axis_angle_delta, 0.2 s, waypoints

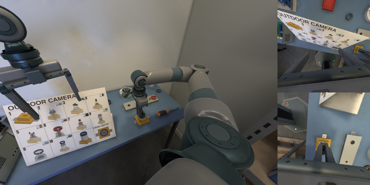R 404 -346 73, 0 0 -100, 94 -34 0, 11. L 522 -20 289, 0 0 -100, 0 -100 0, 128. Base. Camera 117 -63 550, 57 -56 -60, -70 -72 0

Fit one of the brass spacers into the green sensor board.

right position: 0.0 0.0 0.0; gripper: 2.1
left position: 0.0 0.0 0.0
base: 0.0 0.0 0.0
